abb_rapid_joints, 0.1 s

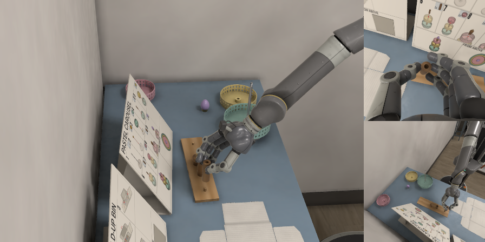R joints -1 24 25 114 12 1 60, 667 293 132, 58 40 -71, 61 -79 5, 19, tips 0 -19 175, 30 15 176, 0 23 179, -30 15 176. Torso joints 694. Base. Camera 351 1480 1245, 26 -75 -61, -94 -34 1
MoveAbsJ [-1.1,23.6,24.9,114.2,11.6,0.7,59.8], vmax, fine, tool0;
g_MoveTo 18.9;
Set_thumb [0.0,-19.1,175.2];
Set_index [30.3,15.0,176.3];
Set_middle [0.0,23.1,178.5];
Set_ring [-30.3,14.6,176.2];
Set_torso [693.7];
Set_base [0.0,0.0,0.0];

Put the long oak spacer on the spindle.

MoveAbsJ [-0.9,23.1,25.0,114.1,11.5,1.2,59.6], vmax, fine, tool0;
g_MoveTo 4.2;
Set_thumb [0.0,-12.5,172.4];
Set_index [30.3,15.7,176.4];
Set_middle [0.0,14.1,175.6];
Set_ring [-30.3,14.8,176.5];
